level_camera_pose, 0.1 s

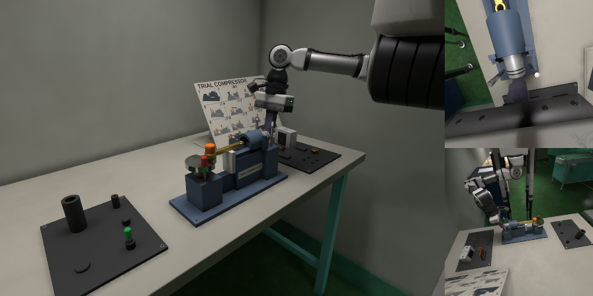R 139 246 720, -13 99 -11, -64 0 76, 0. Base. Camera 382, -1 38 93, 100 2 0
R535561430487599489436500576000 B500500500

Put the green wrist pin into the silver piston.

R531561427487599489436500576000
